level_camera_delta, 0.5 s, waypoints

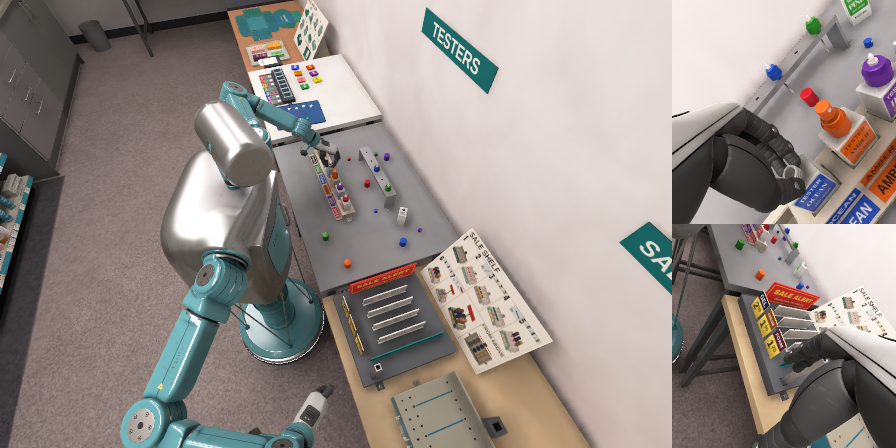R -73 927 54, 0 100 0, 54 0 84, 96, tips 15 -12 123, 21 106 124, 4 106 125. L -48 1022 1028, 2 100 -1, -99 2 -11, 11, tips 16 -34 124, 24 -59 125, 6 -60 125. Base. Camera 1114, -2 83 56, 100 2 0

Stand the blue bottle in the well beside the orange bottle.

R500500500500500500500 L501475498501507501510t500507500i500492500m500492500 B500500500
